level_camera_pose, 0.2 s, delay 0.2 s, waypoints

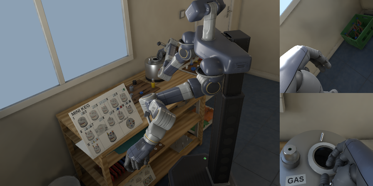R 94 801 1834, -38 92 -7, -23 -2 97, 7, tips 17 31 106, 18 63 108, 6 43 72, -10 40 62, -22 39 56. L -66 721 621, 0 100 0, 93 0 37, 45, tips 15 -17 124, 24 -76 126, 7 -77 125, -10 -40 66, -21 -39 60. Base. Camera 979, -4 52 85, 100 8 0
R523700708462592493477498597007t500500500i500500500m500500500r500500500l500500500 L483680405500600500593500537045t500500500i500500500m500500500r500500500l500500500 B500500500

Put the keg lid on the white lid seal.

R524695708463593492477499597007i500500501m500500502r500501504l501500502 L483680405501600500593499536045t500499500r500500499 B500500501
